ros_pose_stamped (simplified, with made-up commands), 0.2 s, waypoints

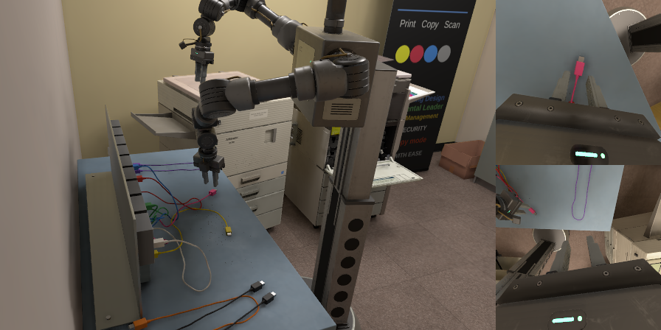R 480 -320 394, 7 5 -100, 50 -87 -1, 32. L 438 -39 62, -10 -17 -98, -84 54 0, 32. Base. Camera 497 1330 789, -13 -89 -43, -99 12 6
right_pose: {position: {x: 0.4801, y: -0.3204, z: 0.3936}, orientation: {x: -0.965, y: -0.258, z: -0.041, w: 0.014}}
right_gripper: {position: 0.0317}
left_pose: {position: {x: 0.4382, y: -0.0387, z: 0.0624}, orientation: {x: 0.476, y: -0.874, z: 0.048, w: 0.086}}
left_gripper: {position: 0.0317}
base: {forward: 0.0000, left: 0.0000, turn_left: 0.000}

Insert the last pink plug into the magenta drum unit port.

right_pose: {position: {x: 0.4802, y: -0.3204, z: 0.3935}, orientation: {x: -0.965, y: -0.258, z: -0.041, w: 0.014}}
left_pose: {position: {x: 0.4337, y: -0.0441, z: 0.0393}, orientation: {x: 0.477, y: -0.873, z: 0.049, w: 0.088}}
